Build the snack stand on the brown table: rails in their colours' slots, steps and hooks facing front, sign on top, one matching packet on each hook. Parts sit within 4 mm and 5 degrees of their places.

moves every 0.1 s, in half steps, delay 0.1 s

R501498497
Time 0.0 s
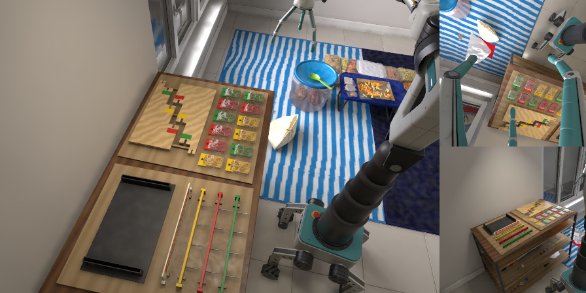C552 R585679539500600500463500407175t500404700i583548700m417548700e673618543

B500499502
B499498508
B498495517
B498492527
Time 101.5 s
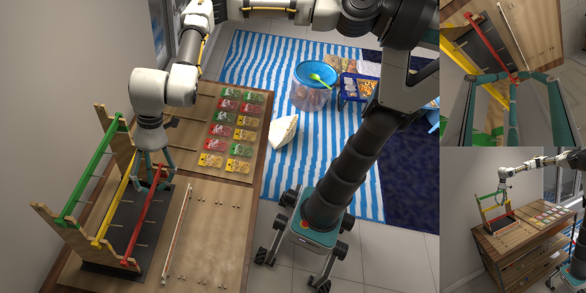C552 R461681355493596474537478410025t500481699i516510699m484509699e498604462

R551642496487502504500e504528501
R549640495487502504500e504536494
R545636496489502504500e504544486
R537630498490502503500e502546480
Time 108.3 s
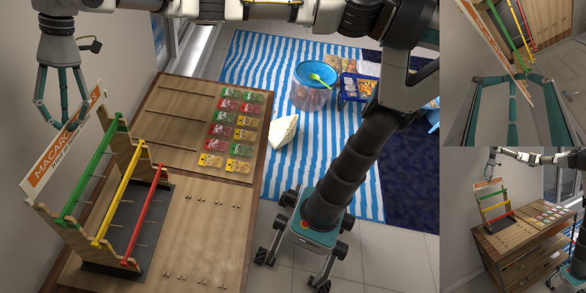C552 R416630364485592465537472411000t500495699i508505699m495502699e495597445

hold
hold
hold
hold
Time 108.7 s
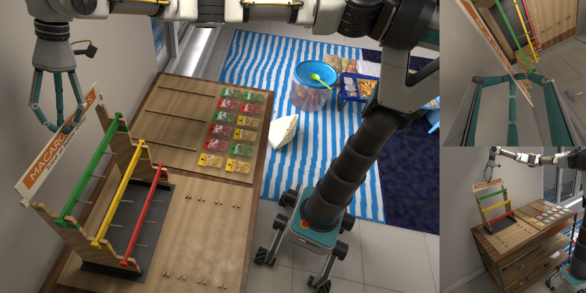C552 R413632364484592465537472411000t500495699i508505699m496502699e495597443

hold
hold
R505498503
hold
R508498504
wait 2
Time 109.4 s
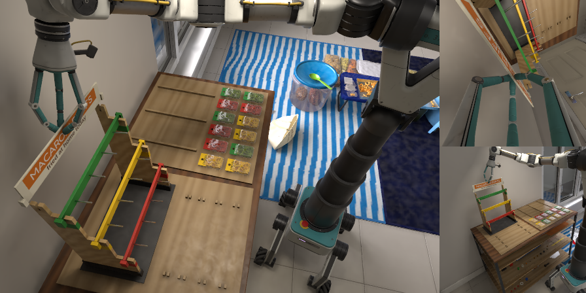C552 R413632365484592465536473411000t500495699i508505699m495502699e495597443

hold
hold
R504502501499498496500
R504504499500496494500
R501506497499492490500
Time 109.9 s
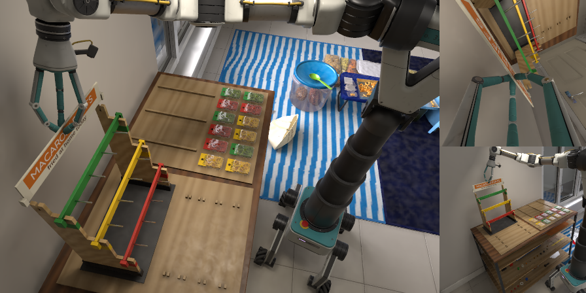C552 R413632365484592465537472411000t500495699i508505699m495502699e495597444

R501508497499492490500
R504508499
hold
R507504502
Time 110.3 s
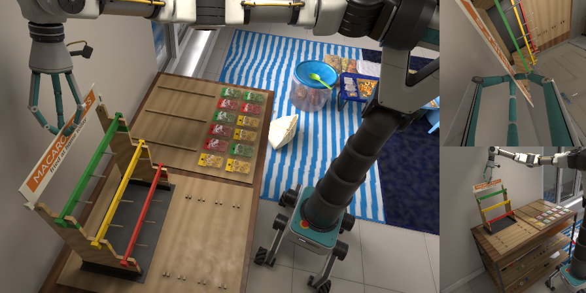C552 R413634364491593464538470413000t500495699i508505699m496502699e495596438

R507506502
R504514501500500500500
R504524501
R505530503
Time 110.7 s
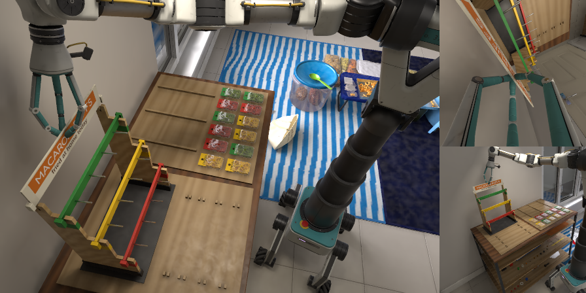C552 R413635364491593464539470413000t500495699i508505699m495502699e495597439

R505532503
R506522504
hold
hold
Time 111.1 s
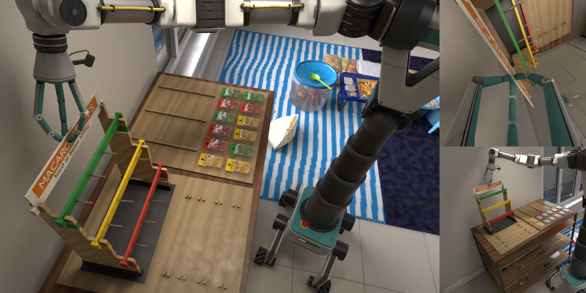C552 R413640364492593464539470413000t500495699i508505699m495502699e495599440

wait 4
Rt500505498i493496497m506496497
Rt500499500i500500501m500500501
R504498501i501500500m499500500
Rt500498500i501501500m499501500
